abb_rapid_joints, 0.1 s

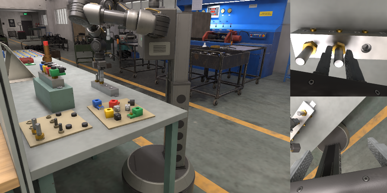R joints 127 34 -85 142 -79 38 -156, 334 -194 1163, 0 0 -100, 0 -100 0, 110. L joints 101 -3 -112 114 -64 1 46, 386 4 922, 0 0 -100, -35 94 0, 26. Torso joints 760. Base. Camera 269 1306 1253, -12 -94 -33, -99 13 0
T_ROB_R: MoveAbsJ [127.1,33.5,-85.3,142.1,-78.6,38.4,-156.1], vmax, fine, tool0;
T_ROB_R: g_MoveTo 110.0;
T_ROB_L: MoveAbsJ [101.2,-3.3,-112.5,113.5,-64.3,1.3,45.5], vmax, fine, tool0;
T_ROB_L: g_MoveTo 25.9;
Set_torso [759.9];
Set_base [0.0,0.0,0.0];

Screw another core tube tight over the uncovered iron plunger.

T_ROB_R: MoveAbsJ [127.1,33.5,-85.3,142.1,-78.6,38.3,-156.1], vmax, fine, tool0;
T_ROB_L: MoveAbsJ [99.3,-2.6,-110.1,113.3,-67.5,0.4,75.8], vmax, fine, tool0;
